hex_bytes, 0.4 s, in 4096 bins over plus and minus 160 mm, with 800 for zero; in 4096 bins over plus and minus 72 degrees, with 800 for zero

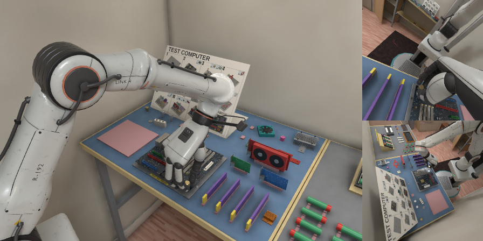R -3 617 579, 0 100 1, -78 1 -63, 13, tips 20 48 176, 34 82 178, 9 84 177, -14 61 79, -31 59 72. Base. Camera 667, -2 56 83, 100 4 0

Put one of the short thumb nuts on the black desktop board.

7FA7FE7F18097FE2EFE4580C7FE80180182380180080C8008067FE8137F97FA812800800800
